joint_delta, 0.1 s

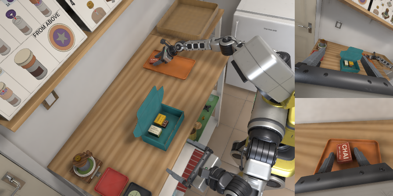R joints 72 34 -88 33 -61 23 -37, 736 -353 22, 79 19 -59, 24 -97 0, 60. L joints -1 58 77 137 -79 89 22, 294 363 393, 93 -30 -23, -27 -95 16, 110. Torso joints 430. Base. Camera 134 677 1203, 36 -49 -79, -90 -40 -16

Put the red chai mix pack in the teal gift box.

R500500501499501500499476 B500500500
